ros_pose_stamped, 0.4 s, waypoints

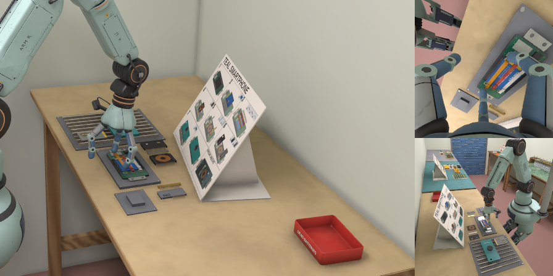R 321 118 48, -20 -1 -98, 98 0 -20, 95, tips 0 -55 147, 49 26 147, -50 27 147. Base. Camera -189 -1517 907, 40 82 -42, 91 -41 7
pose: {position: {x: 0.3214, y: 0.1181, z: 0.0483}, orientation: {x: -0.704, y: -0.703, z: 0.074, w: 0.069}}
gripper: {position: 0.0951}
thumb: {thumb_x: 0.0000, thumb_y: -0.0546, thumb_z: 0.1467}
index: {index_x: 0.0491, index_y: 0.0255, index_z: 0.1466}
middle: {middle_x: -0.0500, middle_y: 0.0269, middle_z: 0.1466}
base: {forward: 0.0000, left: 0.0000, turn_left: 0.000}

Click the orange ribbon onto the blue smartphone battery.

pose: {position: {x: 0.3227, y: 0.1181, z: 0.0457}, orientation: {x: -0.704, y: -0.703, z: 0.072, w: 0.068}}
gripper: {position: 0.0805}
thumb: {thumb_x: 0.0000, thumb_y: -0.0547, thumb_z: 0.1467}
index: {index_x: 0.0413, index_y: 0.0245, index_z: 0.1465}
middle: {middle_x: -0.0421, middle_y: 0.0250, middle_z: 0.1466}
